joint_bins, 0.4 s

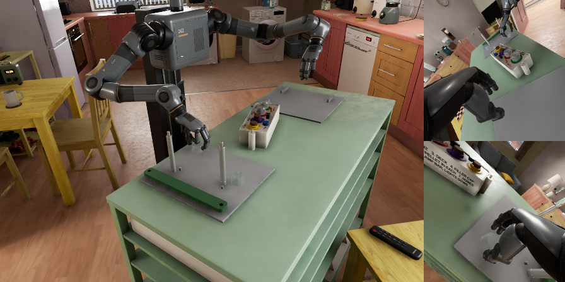R joints -26 51 -3 134 32 -57 20, 422 -328 908, 0 0 -100, 99 17 0, 51, tips 17 14 124, 27 81 124, 6 81 125, -13 40 66. L joints 42 59 -24 90 99 -85 -52, 595 265 1050, 0 0 -100, -17 98 0, 43, tips 16 -17 124, 26 -76 125, 6 -76 124, -13 -40 66. Torso joints 723. Base. Camera 1159 -1085 1512, -57 66 -49, 77 63 -5

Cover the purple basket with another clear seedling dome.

128 126 125 125 125 131 127 131 128 127 128 128 127 128 128 128 128 128 128 129 128 128 128 128 128 128 128 115 128 128 128 128 128 128 128 128 128 128 128 128 128 128 128 128
